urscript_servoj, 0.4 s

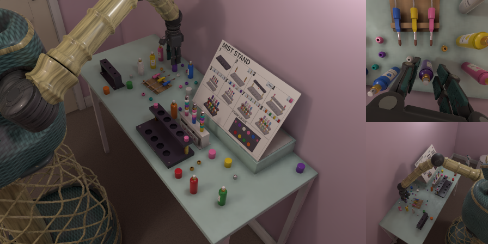R joints 117 -16 25 74 -21 -46 49, 809 165 859, -1 0 -100, 14 99 -1, 39. Torso joints 655. Base. Camera 25 -1104 1901, 39 59 -71, 83 -55 0
servoj([2.0495, -0.2762, 0.4401, 1.2888, -0.3727, -0.8085, 0.8540])
rq_move(166)
set_torso([0.655])
set_base([0.000, 0.000, 0.0000])

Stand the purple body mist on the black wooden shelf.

servoj([2.0359, -0.2803, 0.4294, 1.2761, -0.3729, -0.7992, 0.8586])
set_base([0.000, 0.000, 0.0001])
